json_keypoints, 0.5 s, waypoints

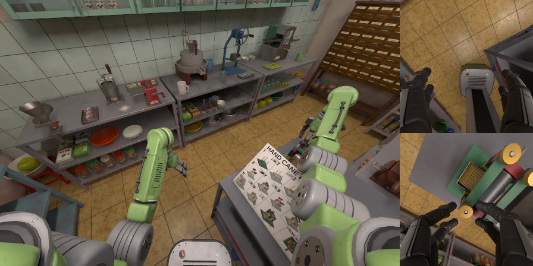R 579 -550 175, 0 0 -100, -91 42 0, 35, tips 18 -25 147, 18 25 146, -18 25 147, -18 -25 147. L 435 148 88, 0 0 -100, 0 -100 0, 126, tips 18 74 147, 18 -74 147, -18 -74 147, -18 74 147. Base. Camera 114 -1 708, 69 1 -72, 1 -100 0
{"right": {"points": [578.2, -550.3, 295.4, 603.3, -561.5, 175.4, 553.8, -538.5, 175.3], "thumb": [18.3, -25.3, 146.6], "index": [18.4, 25.3, 146.4], "middle": [-18.4, 25.1, 146.7], "ring": [-18.4, -25.0, 146.8]}, "left": {"points": [434.9, 147.6, 208.1, 434.7, 74.7, 88.1, 434.7, 220.8, 88.2], "thumb": [18.4, 74.0, 146.6], "index": [18.4, -74.1, 146.5], "middle": [-18.4, -74.1, 146.5], "ring": [-18.4, 74.1, 146.5]}, "base": [0.0, 0.0, 0.000]}

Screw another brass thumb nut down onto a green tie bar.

{"right": {"points": [571.0, -539.5, 294.9, 597.1, -531.4, 174.9, 544.7, -547.3, 174.9], "thumb": [18.8, -25.5, 146.3], "index": [18.4, 25.8, 146.4], "middle": [-18.4, 25.3, 146.9], "ring": [-18.4, -25.2, 146.8]}, "left": {"points": [434.8, 147.7, 208.0, 434.7, 74.8, 87.9, 434.7, 220.9, 88.1]}}
